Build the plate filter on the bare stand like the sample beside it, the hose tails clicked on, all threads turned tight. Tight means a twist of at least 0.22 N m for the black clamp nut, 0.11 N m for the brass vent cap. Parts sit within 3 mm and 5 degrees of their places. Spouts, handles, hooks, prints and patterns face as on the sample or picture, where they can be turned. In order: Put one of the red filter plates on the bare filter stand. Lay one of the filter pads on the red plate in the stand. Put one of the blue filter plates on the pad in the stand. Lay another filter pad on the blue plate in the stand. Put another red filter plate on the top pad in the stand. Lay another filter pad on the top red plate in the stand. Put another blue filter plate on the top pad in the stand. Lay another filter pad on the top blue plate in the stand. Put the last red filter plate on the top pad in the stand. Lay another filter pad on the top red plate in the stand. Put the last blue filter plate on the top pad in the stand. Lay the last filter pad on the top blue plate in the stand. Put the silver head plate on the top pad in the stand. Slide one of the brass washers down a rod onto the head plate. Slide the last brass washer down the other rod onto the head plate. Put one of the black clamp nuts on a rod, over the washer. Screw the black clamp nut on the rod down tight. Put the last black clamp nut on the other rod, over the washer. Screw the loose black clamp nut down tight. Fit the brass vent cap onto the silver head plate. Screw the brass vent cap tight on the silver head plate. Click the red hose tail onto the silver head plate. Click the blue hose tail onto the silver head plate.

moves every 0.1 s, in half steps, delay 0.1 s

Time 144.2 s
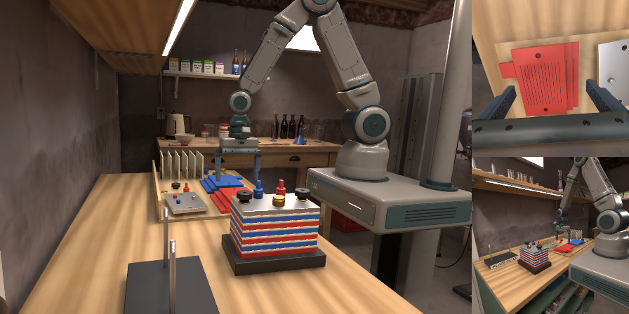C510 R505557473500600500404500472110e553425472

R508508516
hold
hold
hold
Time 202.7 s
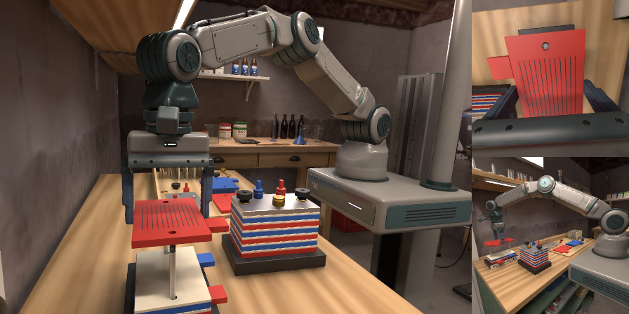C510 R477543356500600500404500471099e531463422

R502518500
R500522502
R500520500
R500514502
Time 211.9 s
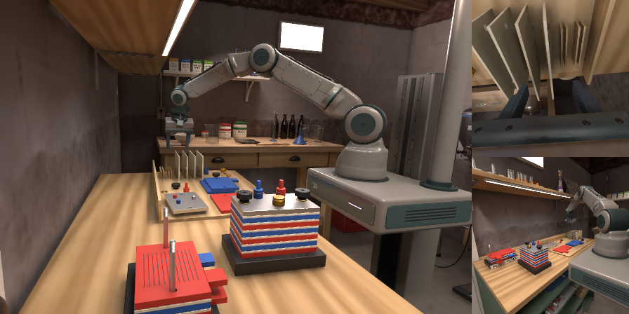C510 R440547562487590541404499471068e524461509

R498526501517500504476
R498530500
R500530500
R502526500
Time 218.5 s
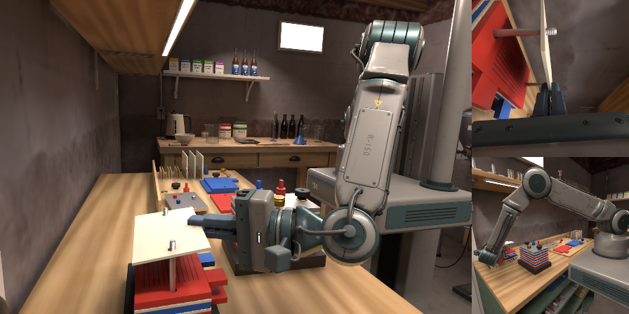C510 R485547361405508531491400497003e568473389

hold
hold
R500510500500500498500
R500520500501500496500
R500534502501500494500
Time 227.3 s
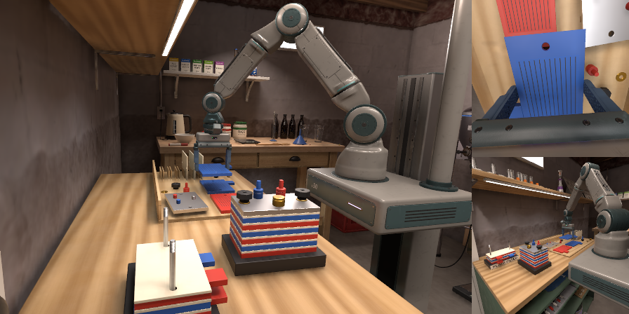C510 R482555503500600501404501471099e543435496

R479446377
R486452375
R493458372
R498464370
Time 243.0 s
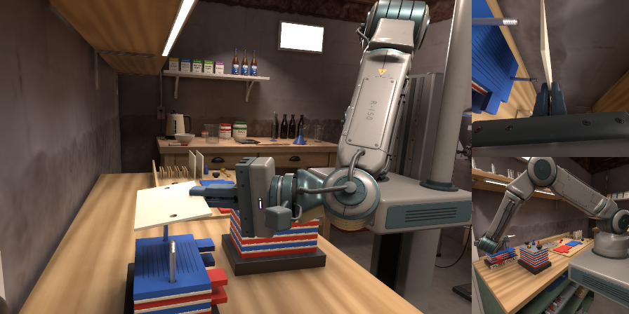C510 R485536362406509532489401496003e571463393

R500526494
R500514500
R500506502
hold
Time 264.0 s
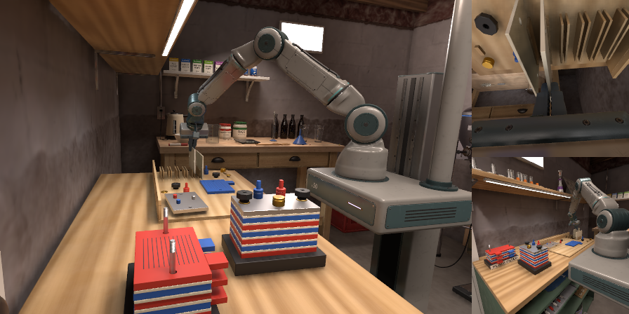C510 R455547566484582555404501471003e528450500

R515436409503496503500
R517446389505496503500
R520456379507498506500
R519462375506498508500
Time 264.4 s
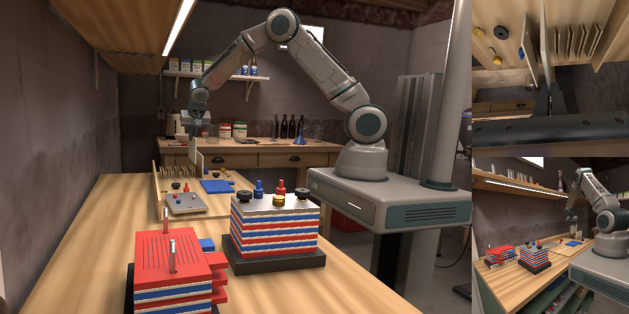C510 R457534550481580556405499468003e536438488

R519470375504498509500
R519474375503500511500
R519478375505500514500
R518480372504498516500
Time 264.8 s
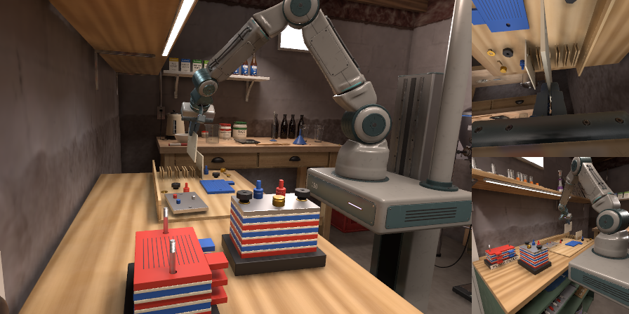C510 R462527524474577559406494467003e545430473

R518482370504498517500
R518486370501500519500
R516490370501498521500
R514492370501498521500
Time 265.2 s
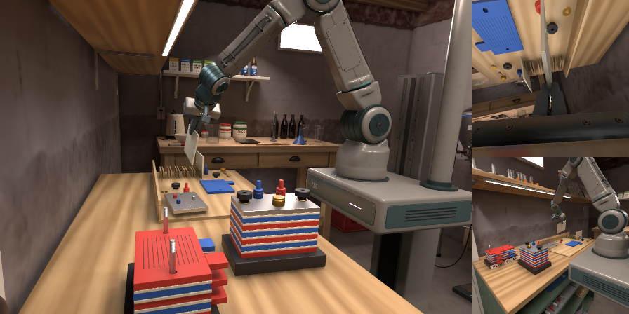C510 R465524498464571561408483466003e553426461

R516494370500498523500
R516494370498498526500
R516496370495498528500
R516498370495496528500
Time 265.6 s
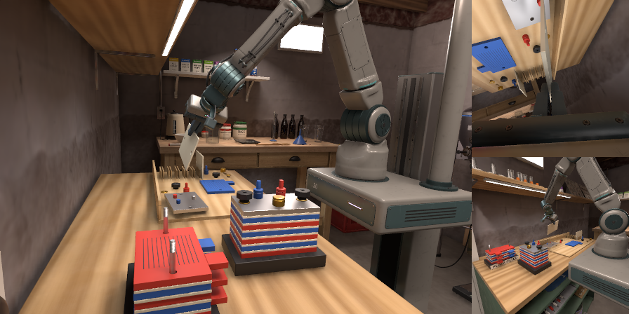C510 R469522468450563559413465464003e560425449

R516502370495496530500
R516504370492496531500
R517504368490496532500
R516506370488496532500
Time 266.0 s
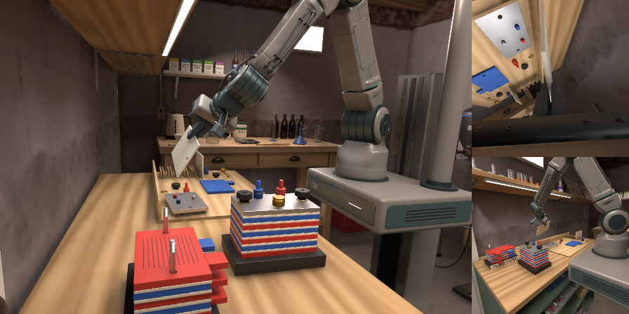C510 R473522441436554555424446464003e562428438

R516508370485496533500
R516512370485496535500
R518512369483496537500
R518514369481494536500
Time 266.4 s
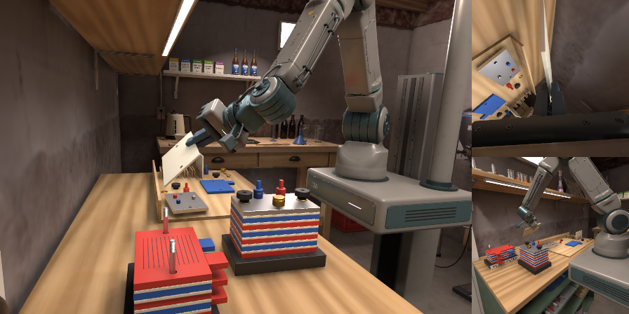C510 R475524418424543549438428468003e563433428

R518516369479494536500
R520520371477494535500
R519524373476494537500
R521528375476492537500
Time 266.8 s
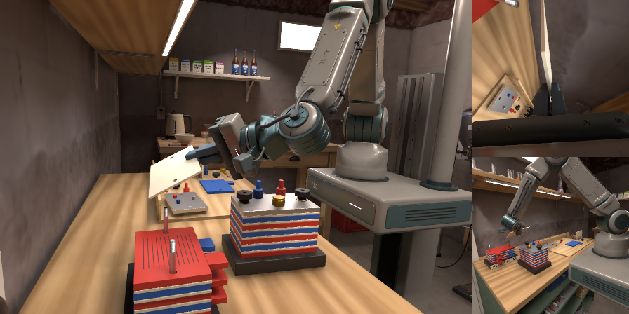C510 R479527390413529541460411478003e565444412

R519532383477492535500
R517536397478492530500
R514538427484494523500
R509538457490496514500
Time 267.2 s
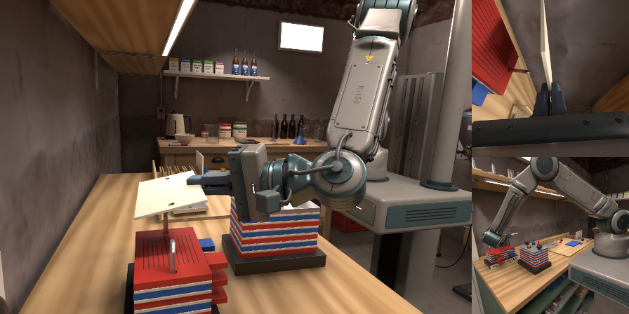C510 R484533366407513533484402493003e569460396

R502532482
R501526494498498501500
R500514500
hold
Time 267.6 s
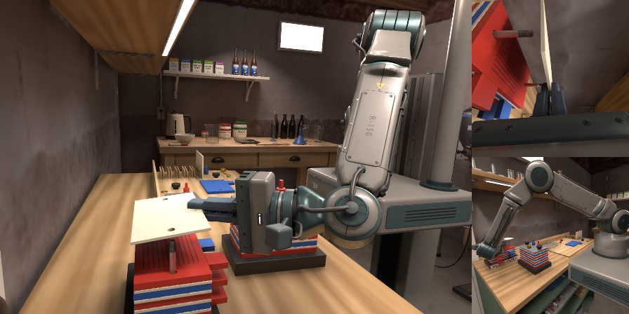C510 R485541360405508531490400497003e570469391

hold
R500500502
hold
R501504502
R501508502
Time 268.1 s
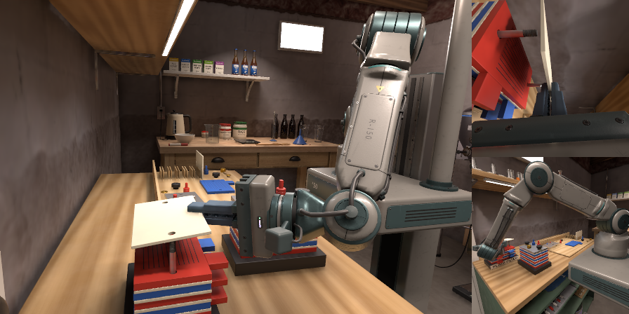C510 R485541360405508530490401497003e569469391

R502512500
R500514500
R500518500
R500522502
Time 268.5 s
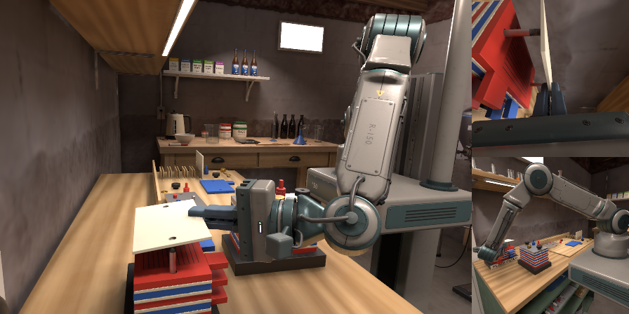C510 R485543361405508530490401497003e569470390

R500522500
R498516500
R500510500
R500504502
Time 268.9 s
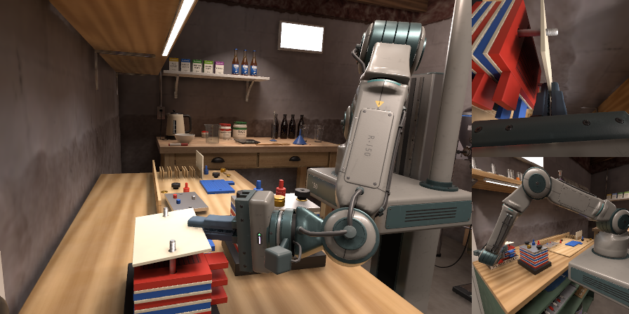C510 R485547360405508530490401497003e569474389

hold
hold
R500506500501500496500
R500514500502500490500
R500516500
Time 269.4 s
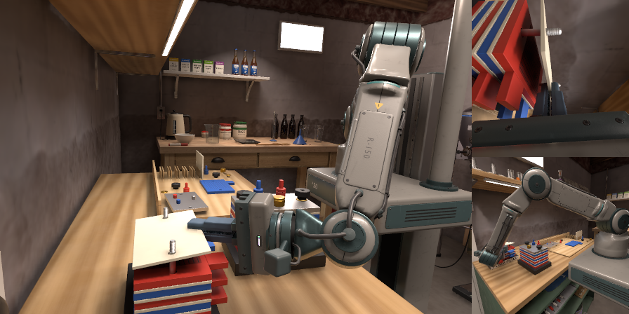C510 R485548361405509530489401497003e569474389

R500512500501500496500
hold
R500502500
hold
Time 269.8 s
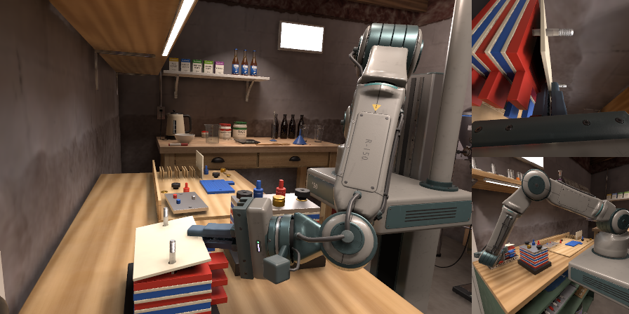C510 R485551360406512531486401496003e568474389

hold
R504498501500500500510
R506498500
R509498498
R509500496
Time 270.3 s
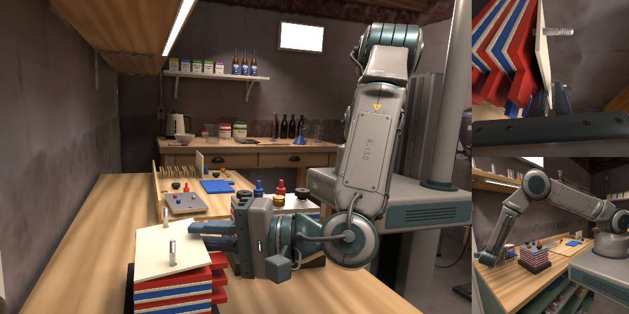C510 R485551360406512531486401496013e568474389

R511498497
R514498495
R522496493
R531496491
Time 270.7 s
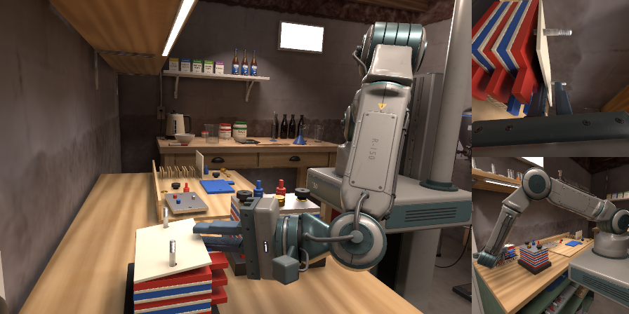C510 R488550360406512531486401496013e569474389

R527490500503500495500
R517484515505500489500
R500472541510502478500
R490462565515502467500
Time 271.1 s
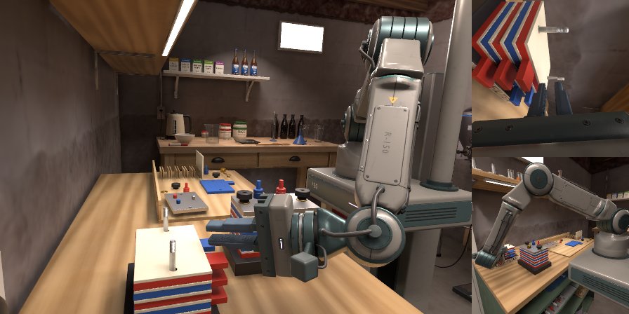C510 R493549360406515531482402494013e572470390

R483454593519504455500
R482454613521504450500
R483458624519502447500
R484464628517502449500
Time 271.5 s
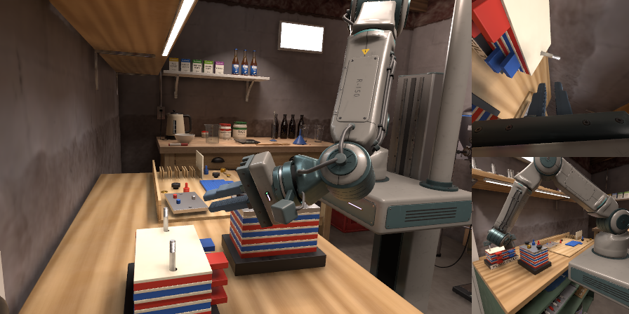C510 R490540377414537536455412483013e567450404

R487472633515502450500
R489478633513500450500
R491484634510500451500
R493488636507502454500
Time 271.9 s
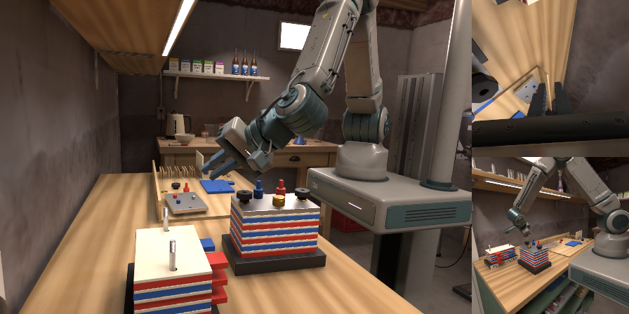C510 R487534404432561542427436474013e563434426

R495496637505502456500
R497500635502500457500
R497504635498500460500
R499508634495502462500
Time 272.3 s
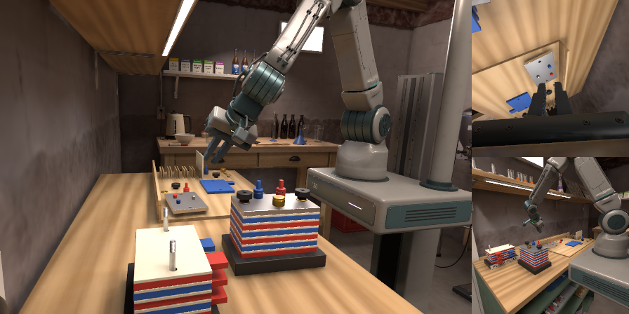C510 R486533432455577544411463473013e561426445

R500514632492502465500
R500518632490502467500
R500522630485502469500
R501524628482502473500
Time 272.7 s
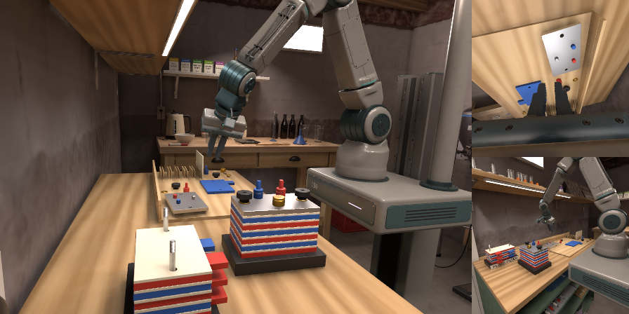C510 R486536459477588540404486476013e559423459

R501528628481500477500
R501532628481498479500
R501540626478498482500
R498544623477496486500
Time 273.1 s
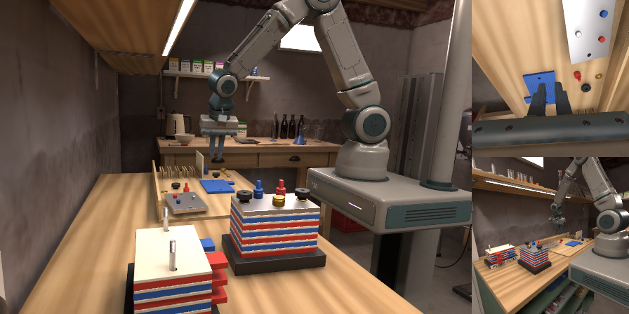C510 R487542485494596528403500477013e554425473

R498550621476496490500
R498556615475494494500
R499562601476494498500
R498564582481494501500
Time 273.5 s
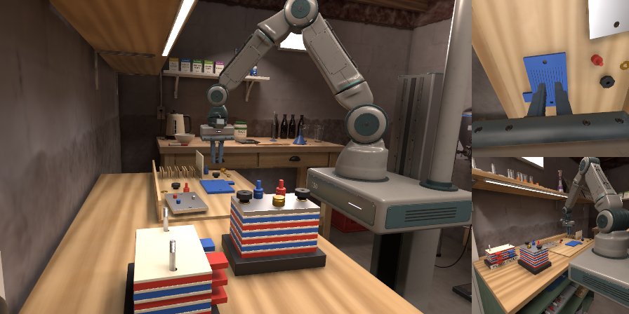C510 R486552509501599510403504474013e546431492

R498554551489496503500
R499540522
R500520506498500501500
hold
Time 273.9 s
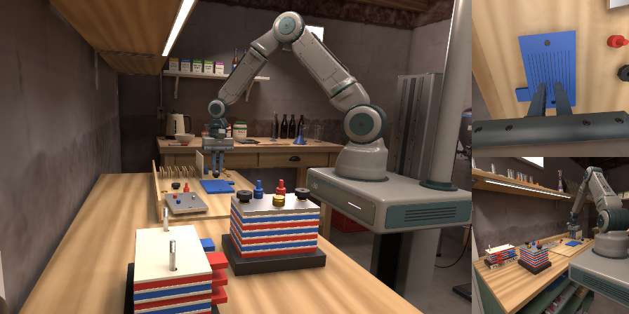C510 R485563521500600500404500472013e542440506

R500500500500500500500
hold
hold
R502502500500500500540
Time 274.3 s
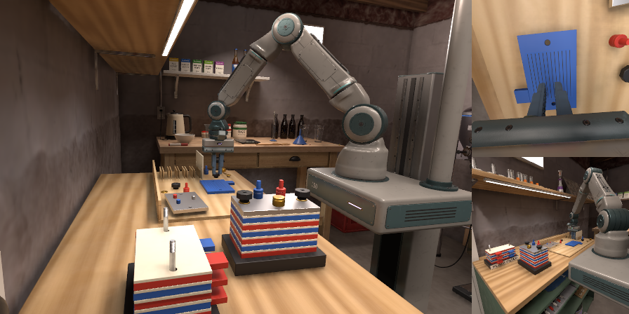C510 R485564521500600500404500472013e542440506

R502506500500500500540
R500508500500500500540
R498508500500500500540
R498510500500500500540
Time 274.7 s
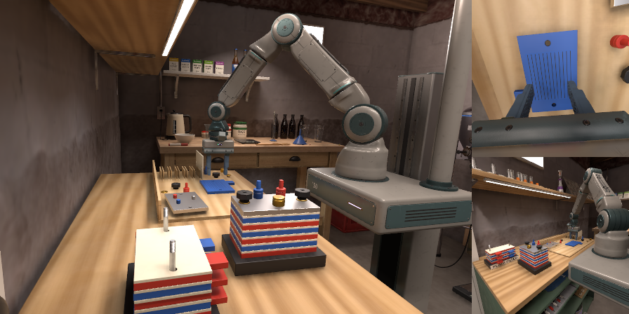C510 R486565521500600500404500472053e541440506

R500512500500498500540
R500524500500498500521
R500536498
R499540498
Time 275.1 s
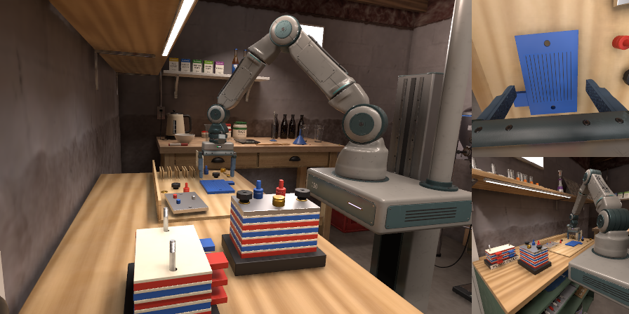C510 R485568521500600500404500471110e540442507

R498532500
R500526500
R500520500
R500512500
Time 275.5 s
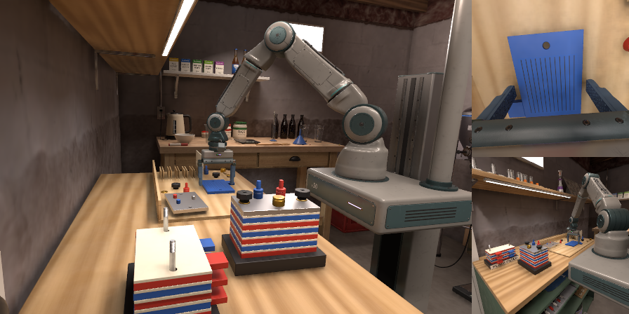C510 R485575521500600500404500471110e535447508

R500504500
hold
hold
R500500500500500500476
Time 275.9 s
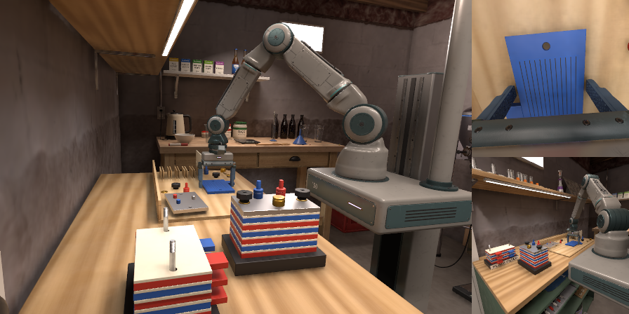C510 R485576521500600500404500471110e535447509

hold
hold
hold
R500492500
R500480500
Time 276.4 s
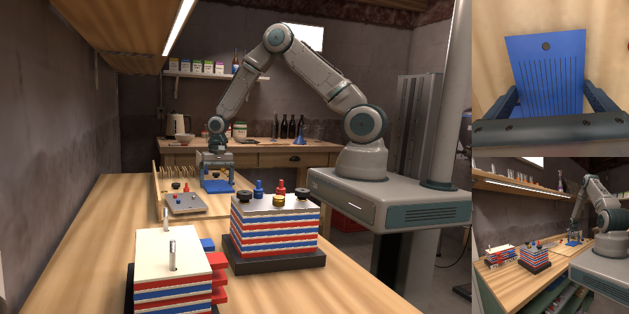C510 R485576521500600500404500471099e535447509

R498462491
R494444474
R488430448
R483422419
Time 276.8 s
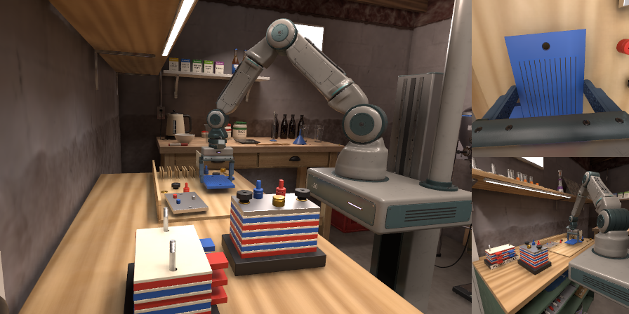C510 R485570519500600500404500471099e538443506

R482424399
R481430386
R483440380
R484446376
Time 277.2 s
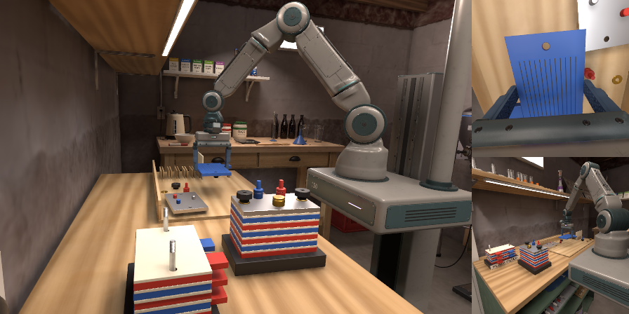C510 R481554500500600500404500471099e543434494

R488452373
R491456372
R493462372
R495468371
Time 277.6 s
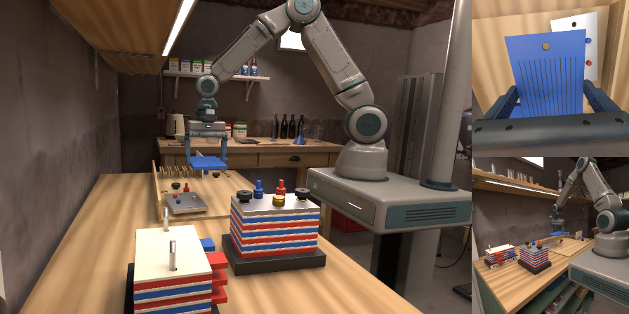C510 R479544474500600500404500471099e546430482

R498472368
R502476367
R504480367
R507486366
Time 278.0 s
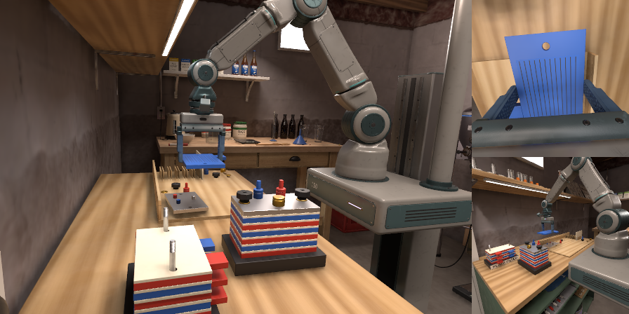C510 R479538447500600501404500471099e546429471

R509490366
R513494365
R513498367500498500500
R513502367
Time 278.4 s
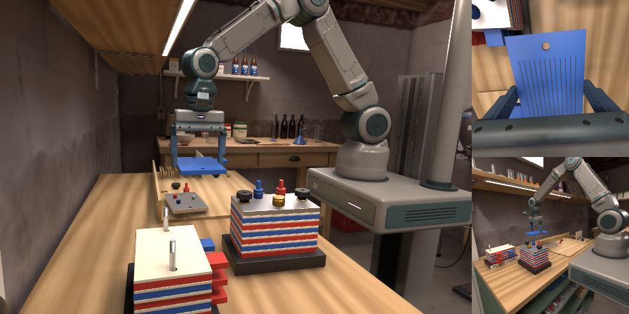C510 R480536420500600501404500471099e544432460

R513506367
R513508365
R509508366
R501508366
